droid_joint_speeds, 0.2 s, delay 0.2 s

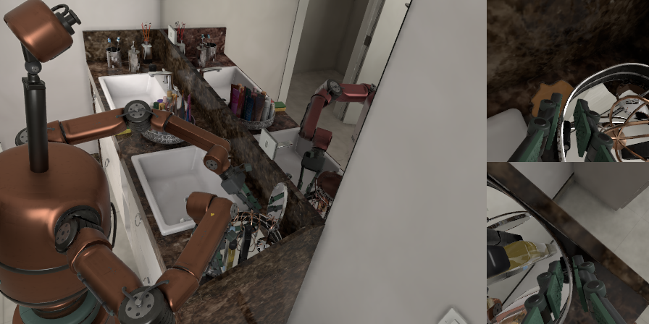R joints -40 101 61 119 -88 93 79, 404 -472 964, 17 -21 -96, -77 -63 1, 16. L joints 115 11 -98 51 -66 34 6, 701 -336 955, 40 -58 -71, -82 -57 0, 20. Torso joints 278. Camera -123 -1010 1982, 58 55 -61, 75 -64 13

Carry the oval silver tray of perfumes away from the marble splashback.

[-0.04, 0.00, -0.14, 0.05, -0.09, -0.15, 0.05, 0.89, -0.05, -0.03, -0.04, -0.01, -0.04, -0.06, 0.02, 0.86, 0.000]
